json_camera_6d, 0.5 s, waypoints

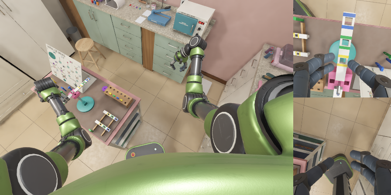R 229 -213 896, 4 43 90, 98 14 -11, 30, tips 0 -24 145, 12 23 147, -12 23 147. L -575 9 850, 4 45 89, -87 -43 26, 25, tips 0 20 145, 12 -22 146, -12 -22 146. Base. Camera 1020, 0 -44 -90
{"right": {"position": [0.229, -0.213, 0.896], "rotation": [0.170, -0.892, 0.418, 0.984, 0.135, -0.112], "gripper": 0.030, "thumb": [0.000, -0.024, 0.145], "index": [0.012, 0.023, 0.147], "middle": [-0.012, 0.023, 0.147]}, "left": {"position": [-0.575, 0.009, 0.850], "rotation": [-0.498, 0.781, -0.376, -0.866, -0.429, 0.256], "gripper": 0.025, "thumb": [0.000, 0.020, 0.145], "index": [0.012, -0.022, 0.146], "middle": [-0.012, -0.022, 0.146]}, "base": [0.000, 0.000, 0.000]}

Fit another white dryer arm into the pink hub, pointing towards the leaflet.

{"right": {"position": [0.229, -0.213, 0.896], "rotation": [0.170, -0.893, 0.417, 0.984, 0.135, -0.113], "gripper": 0.030, "thumb": [0.000, -0.024, 0.145], "index": [0.012, 0.023, 0.146], "middle": [-0.012, 0.023, 0.146]}, "left": {"position": [-0.524, 0.029, 0.833], "rotation": [-0.150, 0.872, -0.466, -0.987, -0.109, 0.115], "gripper": 0.030, "thumb": [0.000, 0.024, 0.145], "index": [0.012, -0.023, 0.146], "middle": [-0.012, -0.023, 0.146]}, "base": [0.000, 0.000, 0.000]}
